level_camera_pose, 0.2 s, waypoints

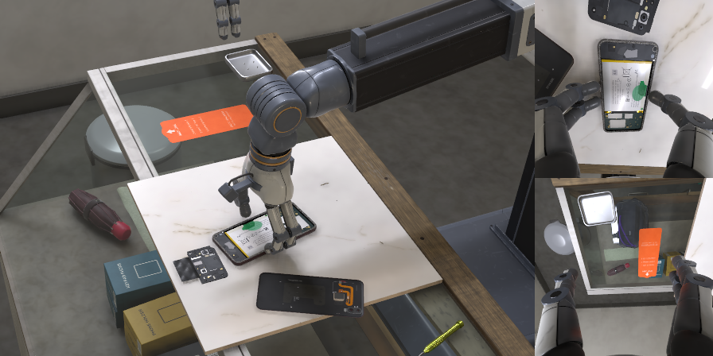R -64 787 1399, 0 100 0, 39 0 -92, 126, tips 0 -75 146, 12 74 147, -12 74 147. L 26 942 1002, -5 100 6, -57 -8 82, 65, tips 0 43 140, 12 -39 139, -12 -39 139. Camera 971, 2 64 77, 100 -4 0
R484697600500600500539500408126t500500500i500500500m500500500 L507736500495600506443492582065t500500500i500500500m500500500

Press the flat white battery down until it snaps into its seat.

L506735500495600506443492582063t500498499i500500501m500500501
